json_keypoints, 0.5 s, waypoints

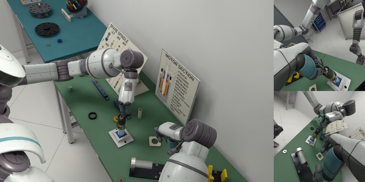R 640 -286 218, 0 1 -100, 4 100 1, 27, tips 24 25 133, 25 91 135, 9 54 93. L 600 -28 196, -5 -9 -99, 55 83 -10, 0, tips 22 -48 153, 25 -66 155, 9 -56 79. Base. Camera 162 -707 1143, 42 57 -70, 84 -54 7
{"right": {"points": [640.4, -287.1, 338.3, 639.2, -310.0, 218.2, 641.2, -262.9, 218.5], "thumb": [24.0, 25.3, 132.9], "index": [24.6, 91.4, 134.7], "middle": [8.7, 54.3, 92.5]}, "left": {"points": [606.2, -17.1, 315.4, 605.8, -19.7, 195.0, 594.7, -36.2, 197.1], "thumb": [21.6, -48.4, 152.5], "index": [25.0, -66.5, 154.8], "middle": [8.8, -56.0, 78.5]}, "base": [0.0, 0.0, 0.000]}

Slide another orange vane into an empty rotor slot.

{"right": {"points": [640.4, -287.2, 338.3, 639.2, -310.3, 218.2, 641.2, -262.7, 218.5], "thumb": [24.0, 25.3, 132.8], "index": [24.5, 91.4, 134.7], "middle": [8.7, 54.3, 92.7]}, "left": {"points": [605.9, -17.2, 307.7, 605.4, -19.8, 187.4, 594.4, -36.3, 189.4], "thumb": [22.4, -56.0, 149.9], "index": [26.6, -58.0, 151.6], "middle": [8.8, -56.0, 78.4]}, "base": [0.0, 0.2, 0.000]}
